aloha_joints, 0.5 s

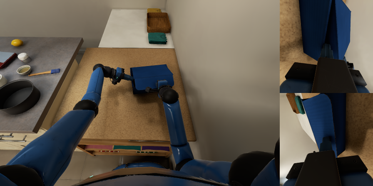R joints -10 2 119 -4 -66 94, 598 -144 146, 82 7 -57, -57 -5 -82, 0. L joints 0 45 41 61 -84 -2, 693 27 103, 8 -87 -49, 3 -49 87, 0. Torso joints 636. Base. Head -3 54. Camera 100 -3 752, 58 -3 -81, -5 -100 0
[0.008, 0.790, 0.711, 1.062, -1.468, -0.034, 0.00, -0.167, 0.038, 2.079, -0.076, -1.157, 1.642, 0.00, 0.636, 0.000, 0.000, 0.000, -0.049, 0.950]

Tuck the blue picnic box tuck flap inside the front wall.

[0.006, 0.798, 0.683, 1.053, -1.458, -0.044, 0.00, -0.163, 0.049, 2.048, -0.067, -1.145, 1.645, 0.00, 0.636, 0.000, 0.000, 0.000, -0.049, 0.950]
